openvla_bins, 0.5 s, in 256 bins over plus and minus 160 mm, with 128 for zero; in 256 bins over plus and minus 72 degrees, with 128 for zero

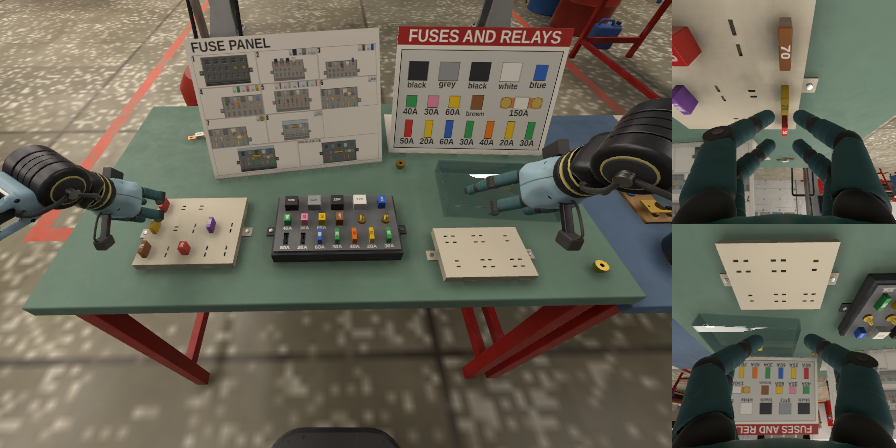R 295 -41 506, -1 14 99, -100 1 -1, 41, tips 18 -29 131, 19 29 131, -19 66 131, -19 -66 131. L -388 -30 626, -1 15 99, -100 1 -1, 18, tips 19 17 131, 19 -17 131, -19 -17 131, -19 18 131. Base. Head 0 52. Camera 542, 0 -62 -78

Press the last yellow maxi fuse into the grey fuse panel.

128 128 128 128 128 128 94 128 128 128 128 128 128 128 128 128 128 128 128 128 131 132 128 128 128 41 128 128 128 128 128 128 128 128 128 128 128 128 128 128 128 128 128
